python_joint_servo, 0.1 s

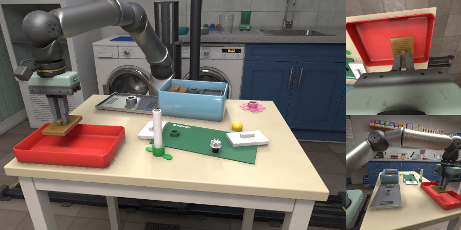R joints 7 46 -15 52 11 84 -19, 680 -151 83, 0 0 -100, 1 -100 0, 11. Torso joints 320. Camera 1230 224 360, -90 -13 -41, -14 99 -1
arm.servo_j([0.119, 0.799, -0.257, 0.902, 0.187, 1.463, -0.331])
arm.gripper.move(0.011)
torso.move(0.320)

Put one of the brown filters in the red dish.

arm.servo_j([0.157, 0.866, -0.251, 0.788, 0.195, 1.505, -0.348])
arm.gripper.move(0.000)
